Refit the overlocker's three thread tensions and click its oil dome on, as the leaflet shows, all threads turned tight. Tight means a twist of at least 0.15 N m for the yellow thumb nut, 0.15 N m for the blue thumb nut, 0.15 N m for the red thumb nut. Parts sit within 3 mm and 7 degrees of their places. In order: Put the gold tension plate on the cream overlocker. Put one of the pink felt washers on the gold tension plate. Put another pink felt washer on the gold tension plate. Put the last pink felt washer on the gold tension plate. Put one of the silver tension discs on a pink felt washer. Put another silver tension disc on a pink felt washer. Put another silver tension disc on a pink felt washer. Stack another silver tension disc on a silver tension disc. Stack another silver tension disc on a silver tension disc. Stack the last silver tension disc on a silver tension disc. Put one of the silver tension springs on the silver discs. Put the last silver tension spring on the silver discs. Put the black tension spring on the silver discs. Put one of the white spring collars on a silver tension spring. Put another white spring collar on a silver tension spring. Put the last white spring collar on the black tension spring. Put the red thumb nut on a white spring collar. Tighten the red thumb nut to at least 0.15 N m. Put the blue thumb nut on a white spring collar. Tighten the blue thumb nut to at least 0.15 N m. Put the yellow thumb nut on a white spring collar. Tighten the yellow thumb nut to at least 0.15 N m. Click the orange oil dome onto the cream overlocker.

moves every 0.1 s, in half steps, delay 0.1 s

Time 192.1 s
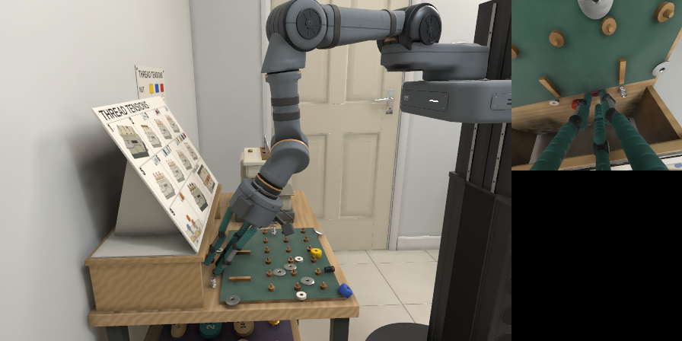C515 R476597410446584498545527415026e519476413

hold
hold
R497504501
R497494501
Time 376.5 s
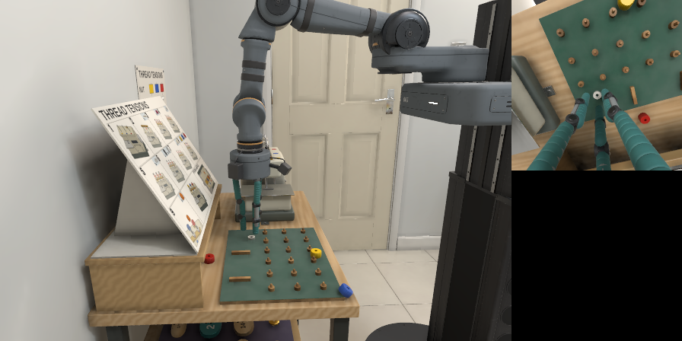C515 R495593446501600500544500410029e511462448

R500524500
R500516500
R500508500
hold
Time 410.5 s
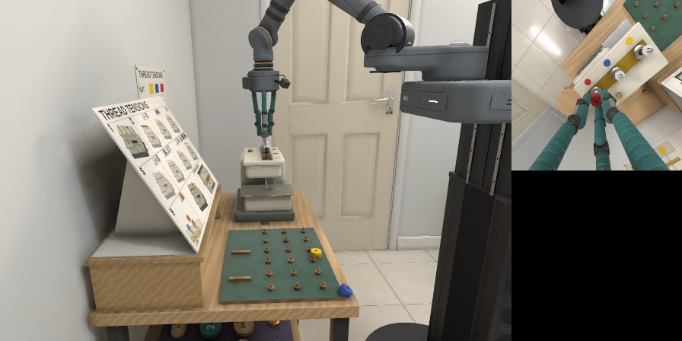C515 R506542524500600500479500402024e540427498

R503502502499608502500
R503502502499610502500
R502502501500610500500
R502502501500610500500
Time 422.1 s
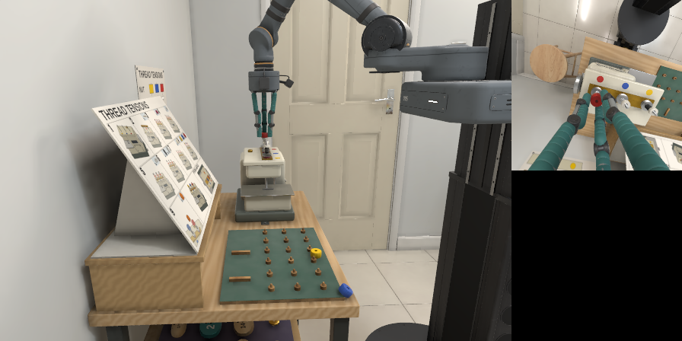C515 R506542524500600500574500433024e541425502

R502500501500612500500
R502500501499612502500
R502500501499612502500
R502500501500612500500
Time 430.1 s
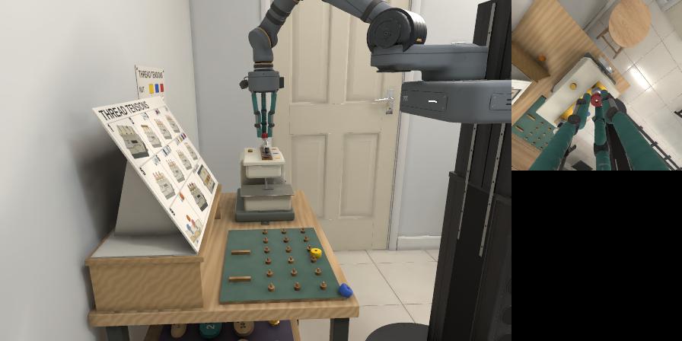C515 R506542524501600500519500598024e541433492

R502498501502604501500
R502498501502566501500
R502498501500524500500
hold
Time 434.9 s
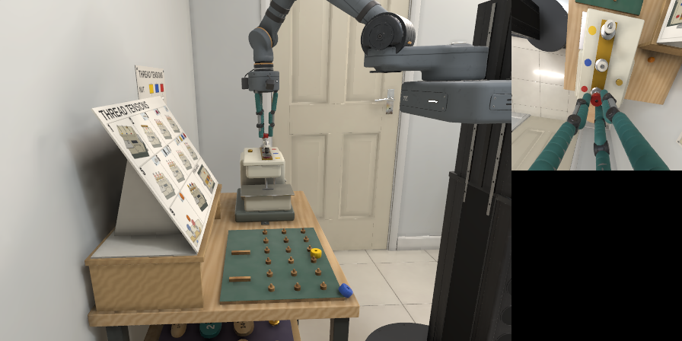C515 R506542524500600500426500433024e540427498

R502498501500610500500e501510484
R502498501500610500500
R502498501502610501500
R502498501502612501500
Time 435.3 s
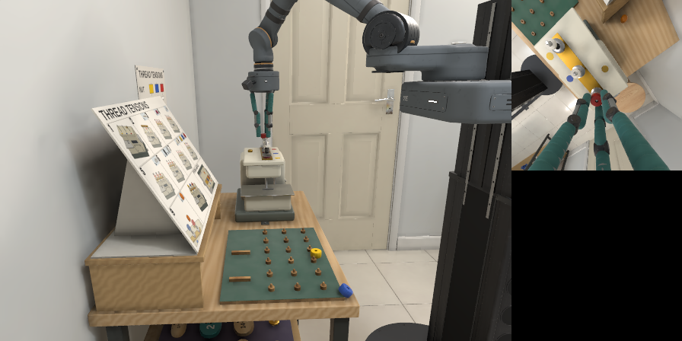C515 R506542524500600500400500509024e540429495

R502498501500614500500
R502498501500614500500
R502498501500614500500
R502498501500612500500
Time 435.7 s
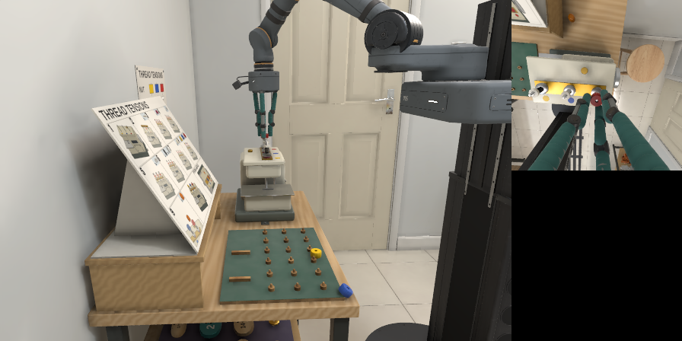C515 R506542524500600499440501580024e540431494

R502498501500612500500
R502498501501614498500
R502498501501614498500
R503498502500614500500
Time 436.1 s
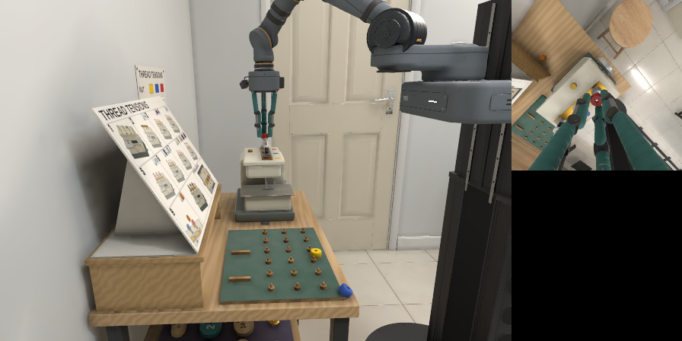C515 R506542524500600500518500598025e541433492

R502500501500606500500
R502500501500568500500
hold
hold
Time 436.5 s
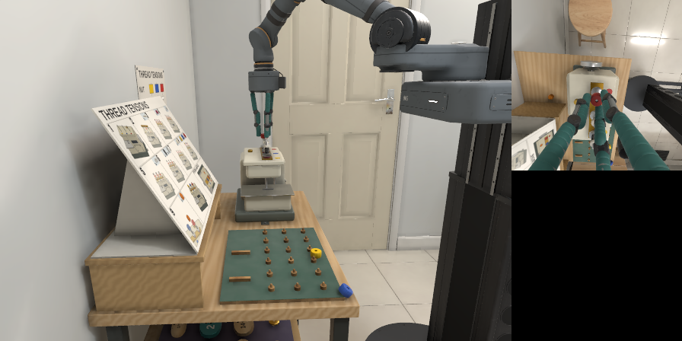C515 R506542524500600500570500572024e541434491

hold
R502500501500504500511
hold
hold
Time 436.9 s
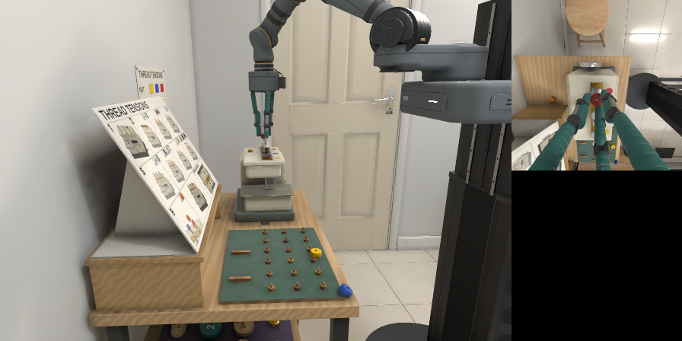C515 R506542524500600499571500570030e541434491

hold
hold
hold
R502486494
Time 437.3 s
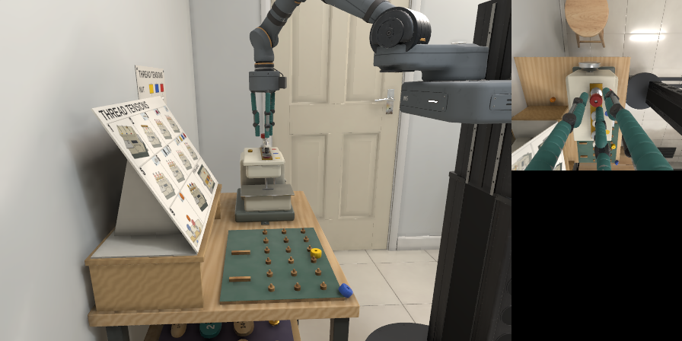C515 R506542525500600500571500570035e541434491

R506464485500502500500
R507460483
Re507478493
R501496498500500500500e500486507
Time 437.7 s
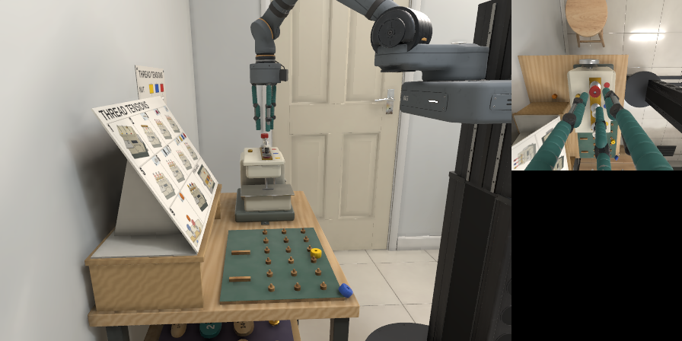C515 R507536522500600500572500569035e543429488

R502502494499496502497e502486504
R511502469498482503500
R521502440498470506500
R525502423500464507500
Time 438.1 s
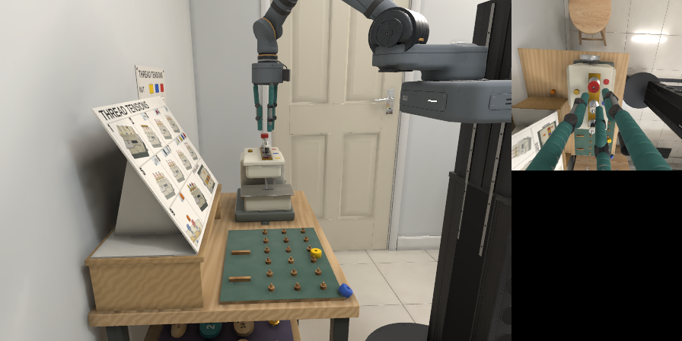C515 R509536516497600499563503578032e546425485

R528504423501462506500
R529504421499462504500
R530504419499462504500
R530504416502462504500
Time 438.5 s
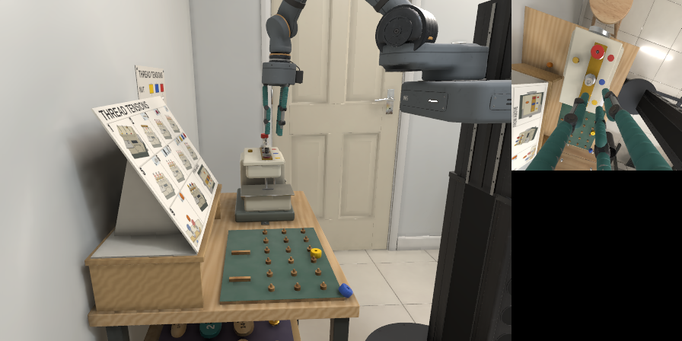C515 R516537498493600498538505592032e551419474

R530504416504460505500
R530506416507458504500
R530508419508456503500
R530512419506454502500
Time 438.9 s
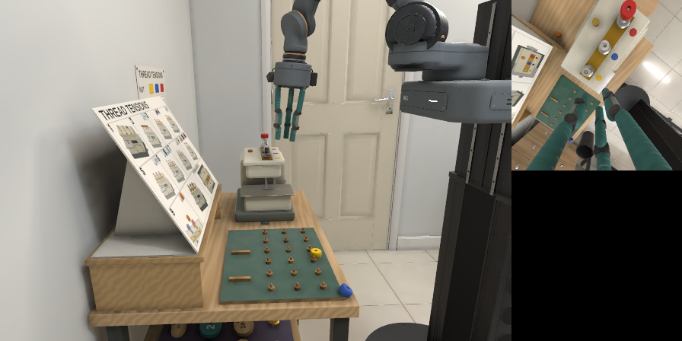C515 R522538480489599500508501600032e556415461

R528518420506452502500
R527524421509450501500
R525530423510448500500
R525534423511444498500
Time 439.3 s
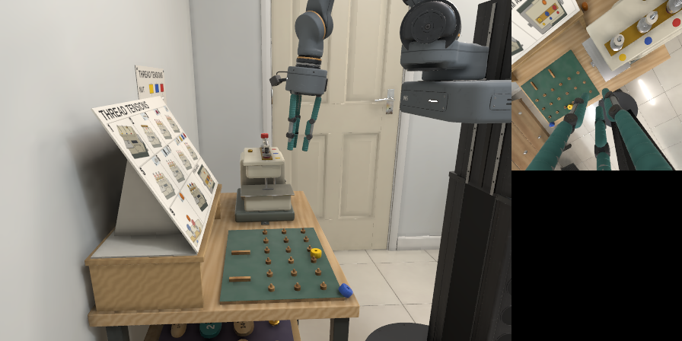C515 R528543463487599502470495595032e558415451

R524536425511442498500
R523540426511440498500
R522542428511438498500
R522542428514434497500
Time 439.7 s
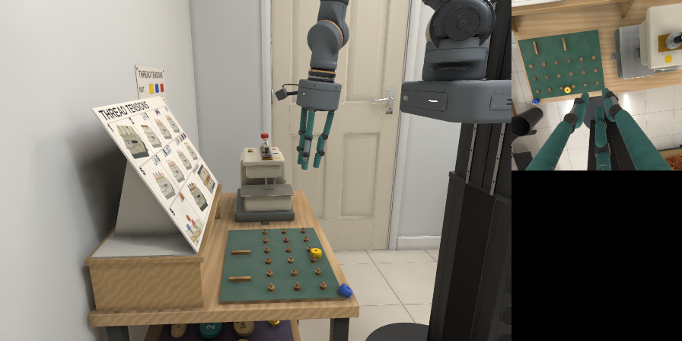C515 R533552447487599505431488572032e558422439

R519542429516432498500
R519542429516430498500
R520540427516428498500
R522540428517424500500
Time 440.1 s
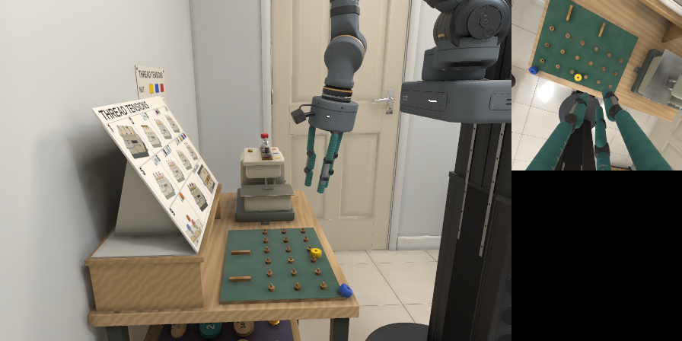C515 R537561432485598509405483525032e551429425

R519540429519420501500
R518542427519418503500
R519542426521416505500
R519540426524414507500
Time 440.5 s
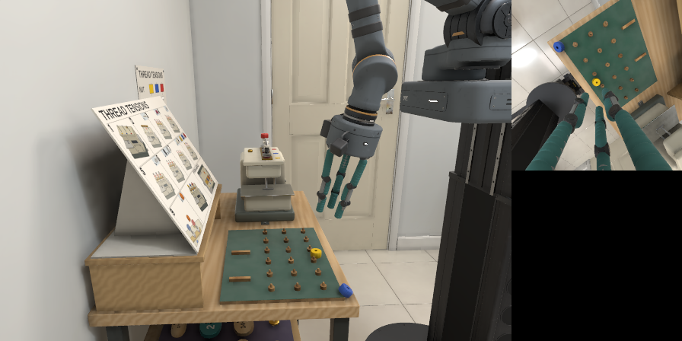C515 R542571416476596512409482463032e551441405

R519540426526412508500
R520540424525412510500
R518540427527412511500e579554437
R515534435528412512500e574556448
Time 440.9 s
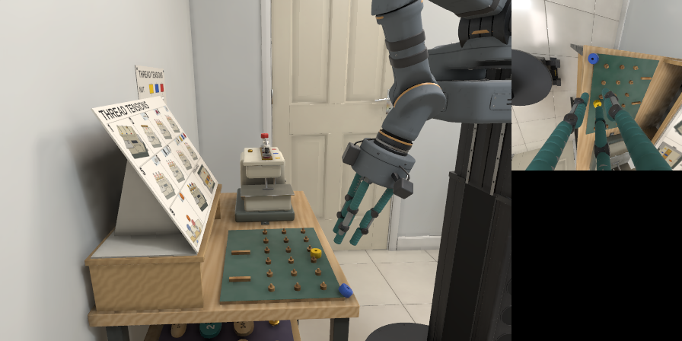C515 R545580400462592510453490412032e561454386

R515526445530414513500
R510524456532418514500
R505526465534420514500
R506524473537420513500
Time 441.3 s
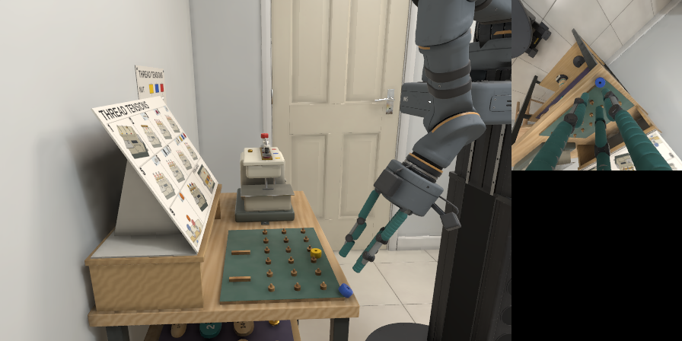C515 R548586390449586503514512402032e570466375

R506522480534430511500
R502520489518462505500
R498516496506488502500
R498508499
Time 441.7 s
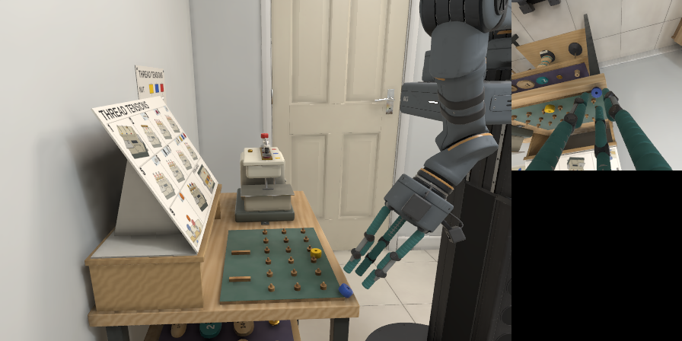C515 R549590387444583499544528415032e571474372

hold
R502500501
hold
hold
R494512501498500503500
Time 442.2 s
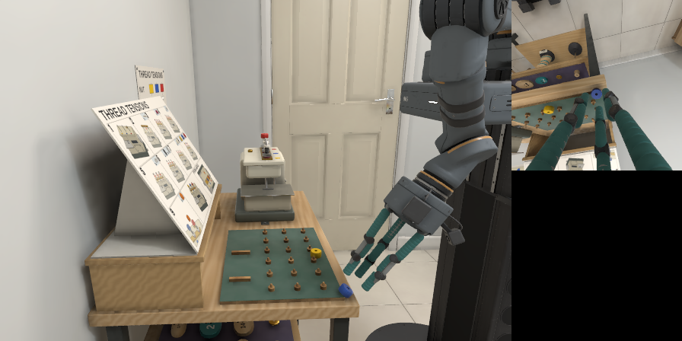C515 R549590387444583499544528415032e571475372

R488522504498500506500
R484524502498500506500
R483522500
R486520500
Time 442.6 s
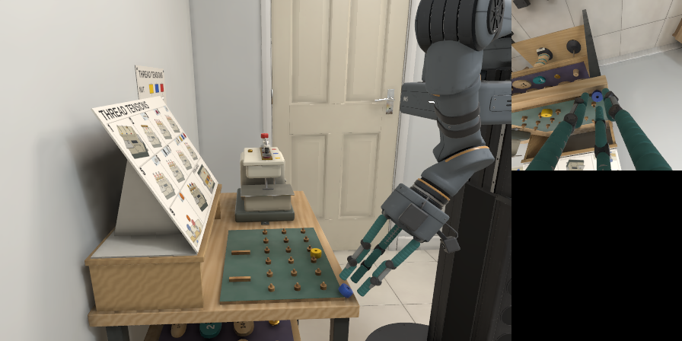C515 R546594388441581498543529414032e570481374

R490516500
R496508499
hold
hold
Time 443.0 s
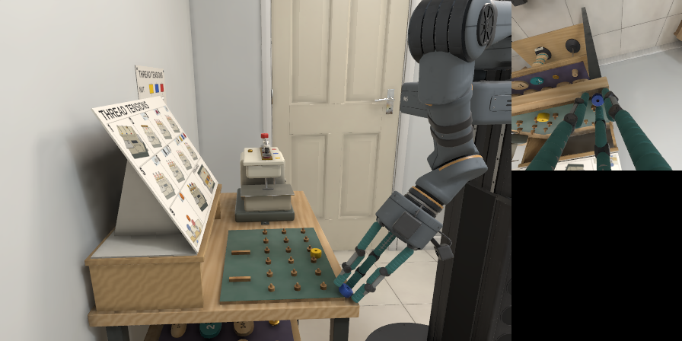C515 R545597388441581498543529414032e569483374

R498502499500500500485
hold
hold
hold
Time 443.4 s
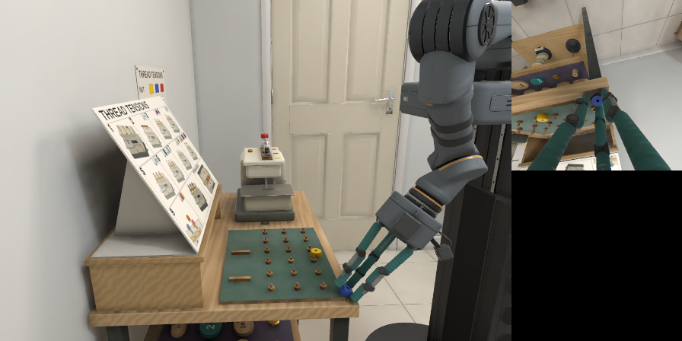C515 R544597387441581498543529414026e569483374

hold
hold
R499500502500500500490
hold
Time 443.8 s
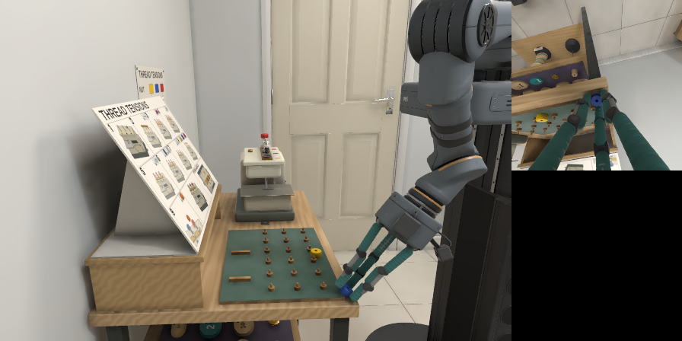C515 R544597387441581498543529414024e569483374

hold
hold
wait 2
R500484500
R500466500
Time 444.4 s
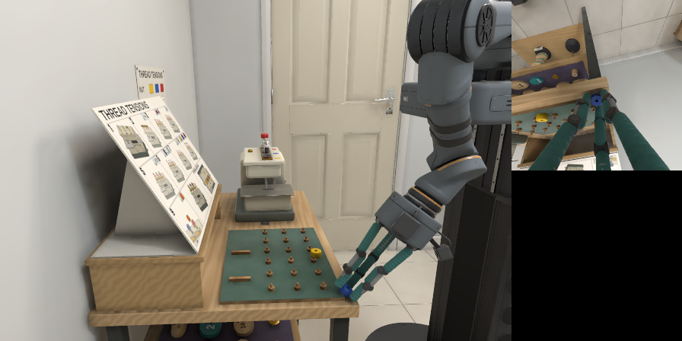C515 R544597388441581498543529414024e569482374

R500446507
R498434518503498499500
R493438536508490496500
R487450554513482492500
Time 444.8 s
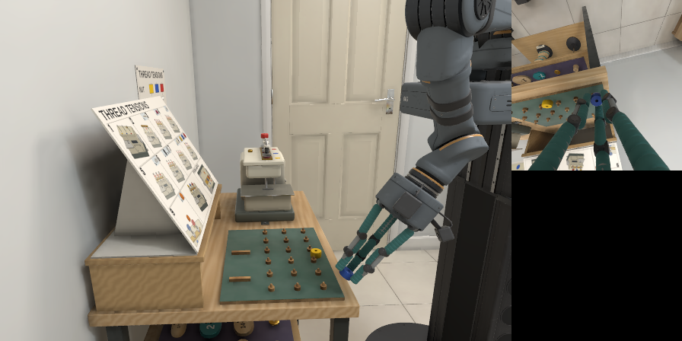C515 R544584390442581498545530416024e564469378

R484454566514478490500e426450592
R484452574515478488500e445430620
R485446579515476488500e483402646
R487442588516474487500e521390652
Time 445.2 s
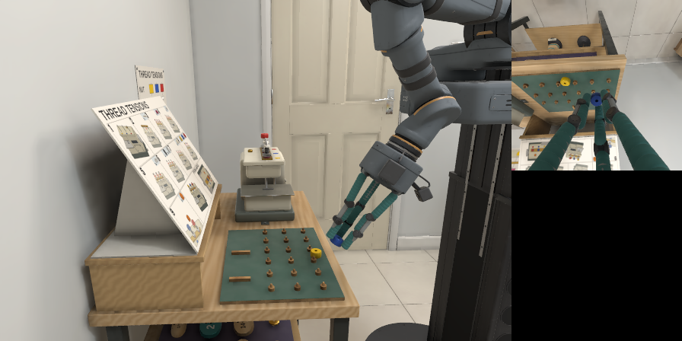C515 R541574405449586498560534427024e554454402

R486438592516472487500e537388641
R484438591515472486500e542396620
R483438590515470486500e545406601
R481438589515470486500
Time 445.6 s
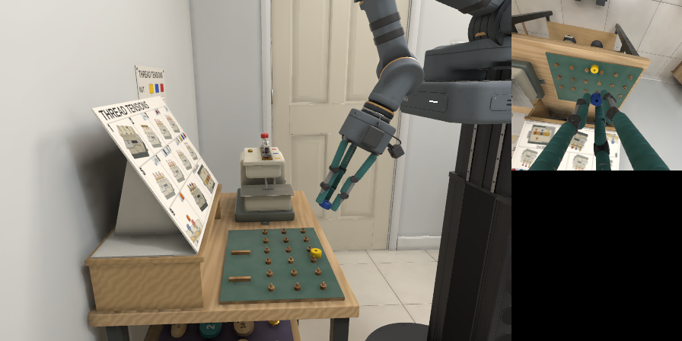C515 R538561424458591498576535445024e563432429

R481440589512472486500e551428561
R481442586512472486500e549440542
R486448578511474488500e521450536
R488464557508480491500
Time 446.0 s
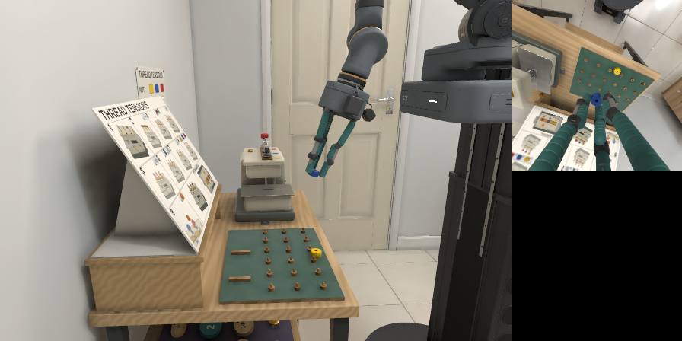C515 R534547443467594498589530467024e571418440

R488478540506484492500
R490480532504486493500
R493478532502486494500
R493480536502486494500
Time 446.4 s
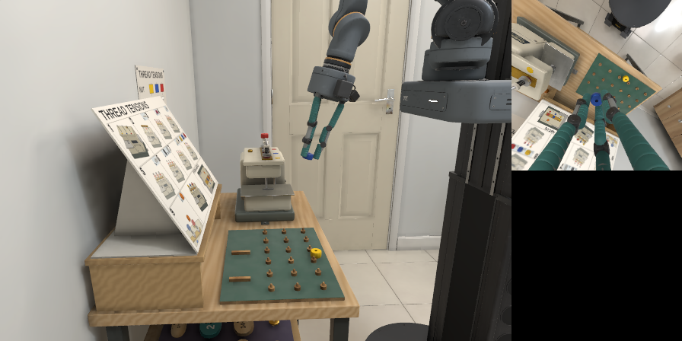C515 R532542452473596499594526480024e567413445

R489484541503486492500
R485484543503484492500
R483484546504484493500
R482484551504484493500
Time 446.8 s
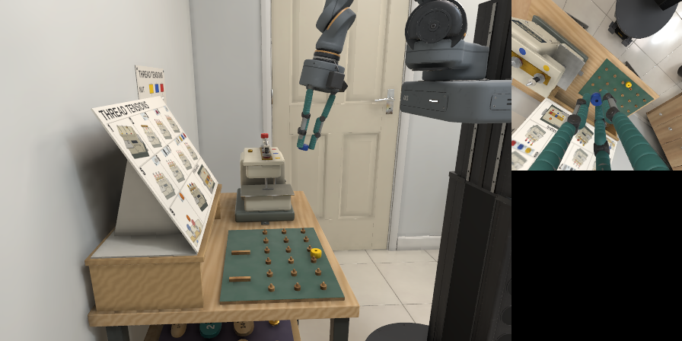C515 R529537461478598499597522491024e564410451

R473486569504480491500e475498548
R462488588503476488500e469508556
R456492601505472486500e462516559
R454492597505472489500e464524550
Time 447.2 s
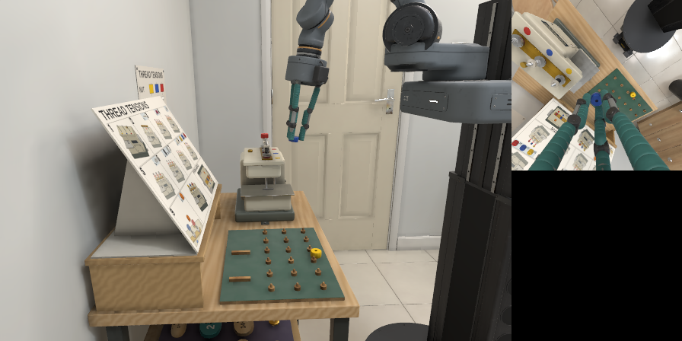C515 R522535477485599499599515507024e557411463

R462494571504478493500e478536519
R478496543503486495500e496540492
R488496528505490496500e502536487
R488498528505490496500e495530497
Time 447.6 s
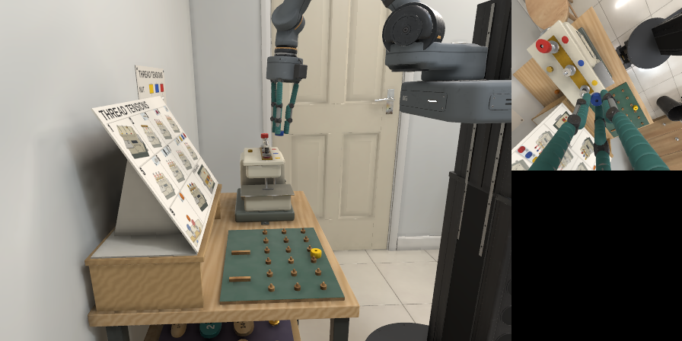C515 R515534491492600498597508522024e554419465

R486500532502490497500e495526504
R483500532502490497500e487522513
R479498539502486494500e478524521
R473496554501478491500e470532533
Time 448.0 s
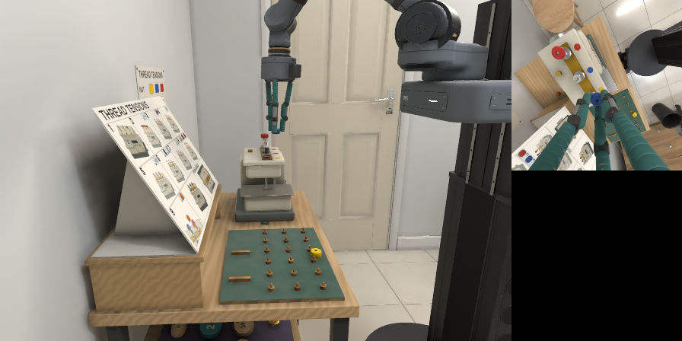C515 R512533498495600500595505530024e551425468

R472502556500480493500e466538540
R478512543499490497500
R488518521
R497518505
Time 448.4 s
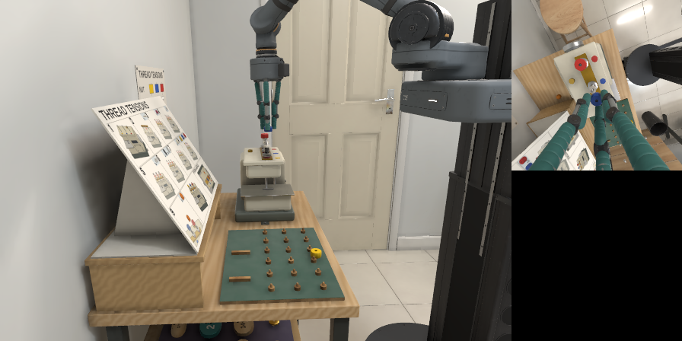C515 R507535508501600499592500540024e545431475

R500510500
R500506500e502510497
hold
hold
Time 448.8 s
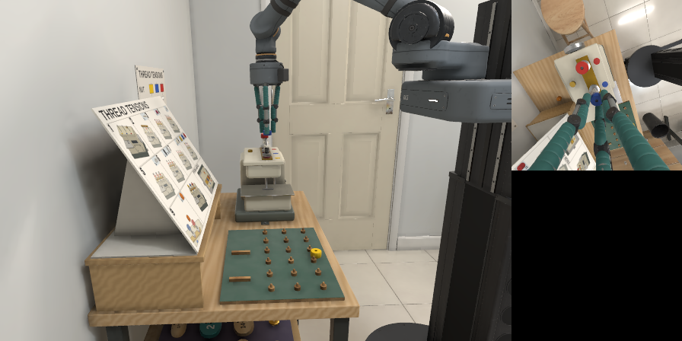C515 R507537508500600499592500540024e546433475

hold
hold
R496506502
R492510504501502498500
R493512503503514499500
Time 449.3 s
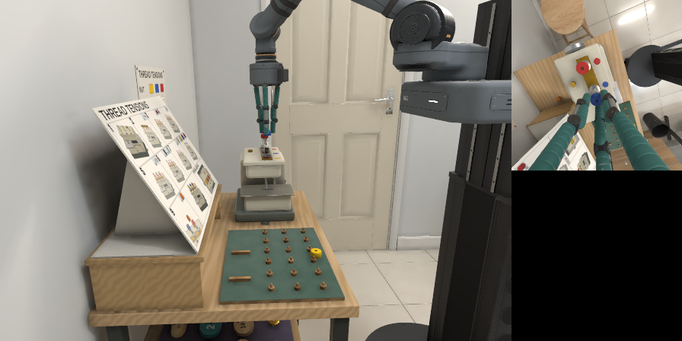C515 R506537509500600500592500540024e545434476

R498512503502526501500e502514497
R502514501500528500500e501520498
R502514501500522500500e500518500
R501514503500512500500
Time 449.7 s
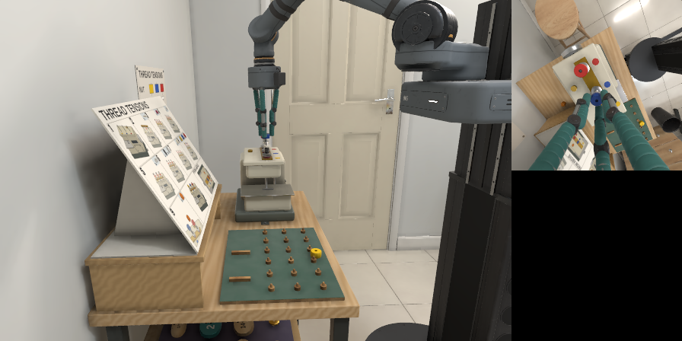C515 R506540509500600500597500524024e544437475

R501506503
hold
hold
R501502503501544498500
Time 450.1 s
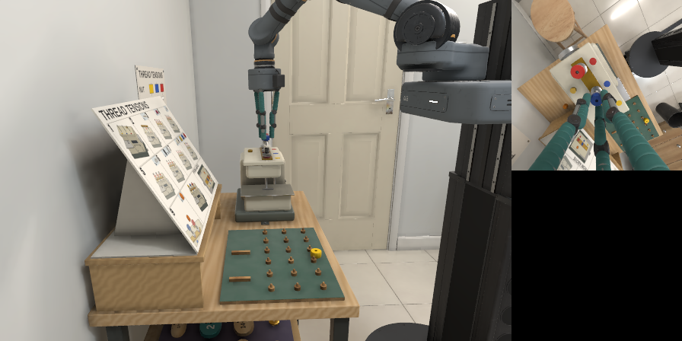C515 R506541509500600500598501521024e545437475

R501502503501588498500e501500498
R502502504501606498500
R502502504501606498500e499504502
R502502504501608498500
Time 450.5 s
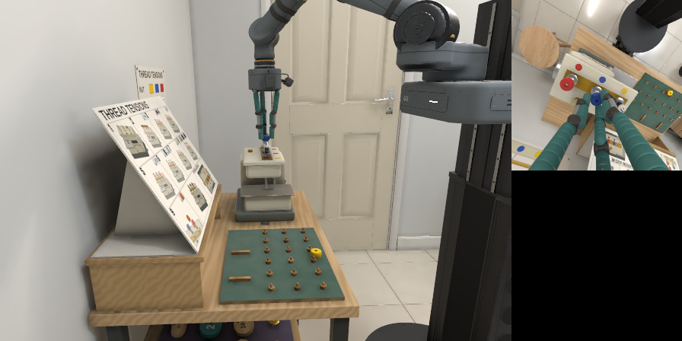C515 R506541509499600500588501452024e545437475

R502502504501608498500e500504500
R502502504501606498500
R502502504501606498500
R502502504501606498500e496506502
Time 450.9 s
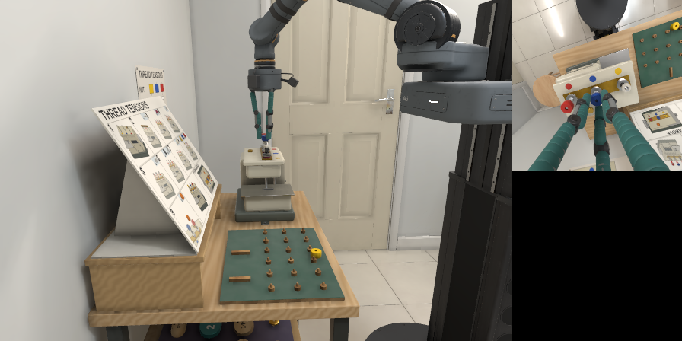C515 R506541509499600500527500404024e545436475

R502502504501600498500
R502502504501564498500
hold
hold
